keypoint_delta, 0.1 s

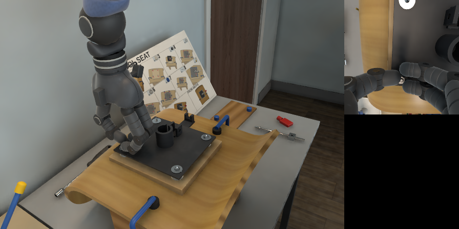R -125 394 506, 0 100 0, 83 -1 -56, 0, tips 0 -13 159, 15 6 158, -15 12 160. Base. Camera 625, -4 54 84, 100 7 0

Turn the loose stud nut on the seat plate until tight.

R502501499504500508498500490t500505497i500501500m500494497 B500500500
